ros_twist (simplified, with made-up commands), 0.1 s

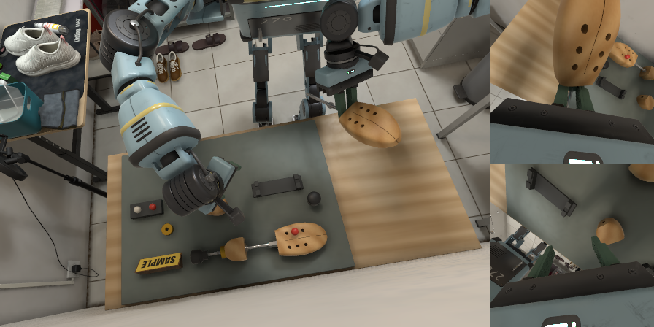R 586 -204 129, -34 17 -92, 74 -56 -38, 71. L 460 87 182, 55 17 -82, 41 -91 9, 15. Base. Camera 793 -101 787, -35 -8 -93, 4 99 -10

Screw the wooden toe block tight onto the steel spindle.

right_twist: {linear: {x: 0.045, y: -0.099, z: -0.032}, angular: {x: -0.98, y: -0.40, z: 0.83}}
right_gripper: {position: 0.071}
left_twist: {linear: {x: -0.006, y: 0.053, z: 0.003}, angular: {x: -1.22, y: 0.03, z: 1.49}}
left_gripper: {position: 0.000}
cmd_vel: {linear: {x: 0.000, y: 0.000}, angular: {z: 0.00}}
